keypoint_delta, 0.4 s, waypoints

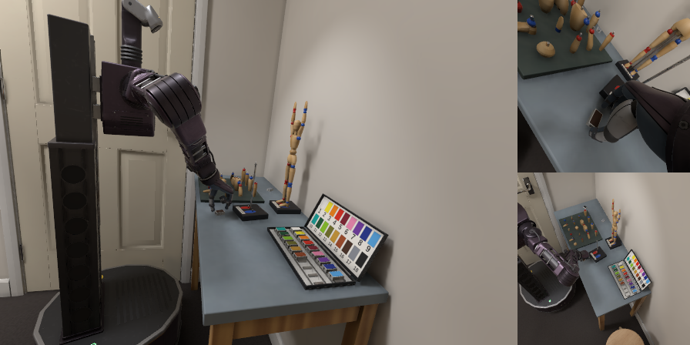R -96 320 783, 1 100 0, 81 -1 59, 25, tips 12 13 104, 13 65 105, 5 37 62, -9 34 55, -18 33 50. Base. Camera 345, 3 22 97, 99 -12 0

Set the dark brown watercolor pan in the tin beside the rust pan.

R501513500508499506491500495t500508500i499493500m500500500l500500500 B500500500
